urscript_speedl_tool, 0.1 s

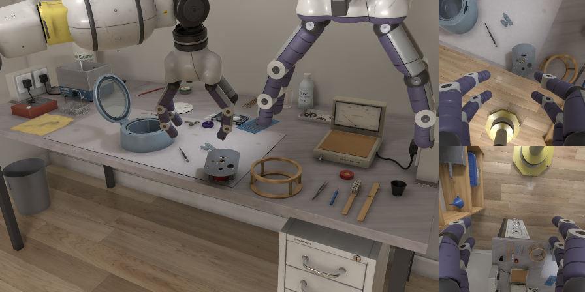R 182 242 601, 0 100 0, -91 0 41, 202, tips 29 -117 235, 29 116 235, -29 116 235, -29 -116 235. L -73 446 1074, 2 98 19, 99 1 -15, 111, tips 29 69 235, 29 -68 235, -29 -68 235, -29 67 235. Camera 642, -2 43 90, 100 4 0

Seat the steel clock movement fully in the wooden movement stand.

speedl(in_tool([0.000, -0.001, 0.000, 0.00, 0.00, 0.00]), a=5) # right
rq_move(0) # right
set_thumb([0.000, 0.000, 0.000]) # right
set_index([0.000, 0.000, 0.000]) # right
set_middle([0.000, 0.000, 0.000]) # right
set_ring([0.000, 0.000, 0.000]) # right
speedl(in_tool([0.049, 0.101, 0.198, 0.02, 0.08, -0.04]), a=5) # left
rq_move(113) # left
set_thumb([0.000, 0.000, 0.000]) # left
set_index([0.000, 0.000, 0.000]) # left
set_middle([0.000, 0.000, 0.000]) # left
set_ring([0.000, 0.000, 0.000]) # left
